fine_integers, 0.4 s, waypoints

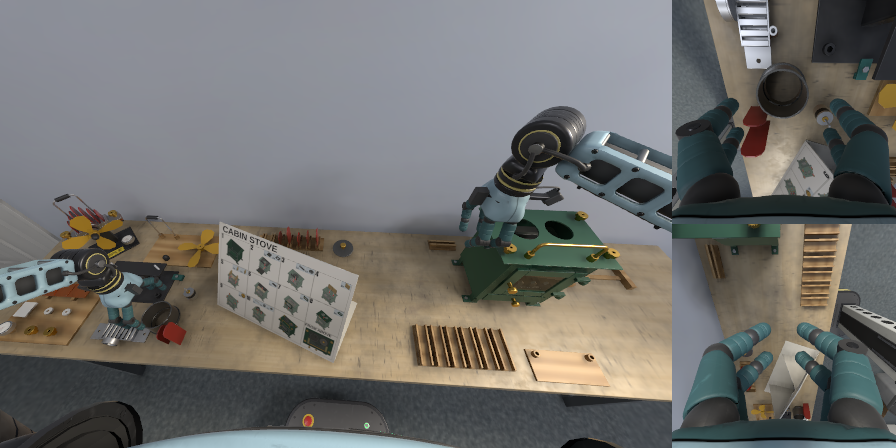R 453 -267 386, 0 0 -100, -100 0 0, 26, tips 19 -21 131, 19 21 131, -19 21 131, -19 -21 131. L 354 551 126, 0 -1 -100, 100 0 0, 95, tips 19 56 132, 19 -55 131, -19 -56 131, -19 55 131. Base. Camera 130 6 786, 64 4 -77, 6 -100 0
45301,-26734,38641,-22229,22190,-17,2603,1869,-2113,13122,1857,2110,13105,-1857,2085,13118,-1857,-2106,13135,35445,55097,12558,22190,22153,-109,9487,1894,5589,13162,1857,-5518,13131,-1857,-5570,13133,-1857,5531,13099,0,0,0

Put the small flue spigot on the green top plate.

45328,-26765,38618,-22229,22189,4,2630,1870,-2194,13076,1857,2177,13066,-1857,2088,13112,-1857,-2135,13142,35201,55661,4969,22218,22184,11,9576,1888,5619,13156,1857,-5582,13119,-1857,-5634,13121,-1857,5624,13110,-4,-3,2
